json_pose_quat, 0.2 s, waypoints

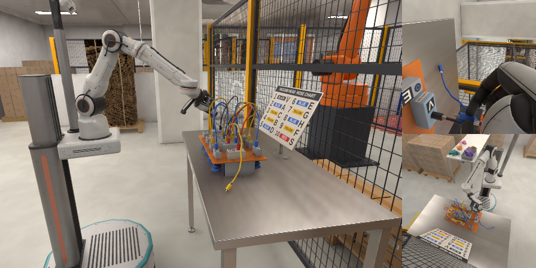R 708 -146 1091, 79 1 -62, -1 100 0, 0, tips 24 50 154, 27 79 156, 10 64 89, -14 61 79, -31 60 72. Base. Camera 205 -1385 1368, 31 91 -28, 95 -32 -1
{"arm": {"position": [0.708, -0.146, 1.091], "rotation": [0.437, -0.007, 0.900, 0.002], "gripper": 0.000, "thumb": [0.024, 0.050, 0.154], "index": [0.027, 0.079, 0.156], "middle": [0.010, 0.064, 0.089], "ring": [-0.014, 0.061, 0.079], "little": [-0.031, 0.060, 0.072]}, "base": [0.000, 0.000, 0.000]}

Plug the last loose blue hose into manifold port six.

{"arm": {"position": [0.710, -0.151, 1.087], "rotation": [0.438, 0.001, 0.899, -0.003], "thumb": [0.030, 0.075, 0.140], "index": [0.030, 0.058, 0.145], "little": [-0.031, 0.059, 0.072]}}
